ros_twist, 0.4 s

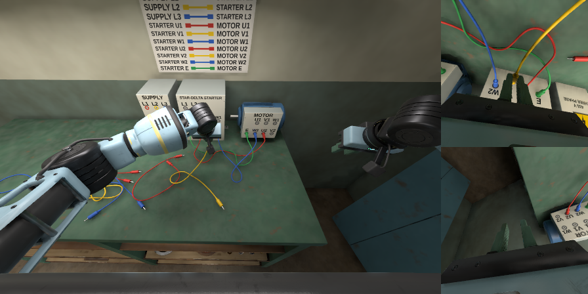R 495 -383 1006, 48 -10 -87, 23 97 1, 26. L 658 52 903, 49 -1 -87, -1 100 -1, 10. Base. Head 0 46. Camera 180 0 1346, 70 0 -72, 0 -100 0

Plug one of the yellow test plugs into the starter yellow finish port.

right_twist: {linear: {x: 0.000, y: 0.000, z: 0.000}, angular: {x: 0.00, y: 0.00, z: 0.00}}
right_gripper: {position: 0.026}
left_twist: {linear: {x: 0.025, y: 0.001, z: -0.017}, angular: {x: -0.02, y: 0.01, z: 0.00}}
left_gripper: {position: 0.000}
cmd_vel: {linear: {x: 0.000, y: 0.000}, angular: {z: 0.000}}
head: {pan: 0.00, tilt: 0.00}
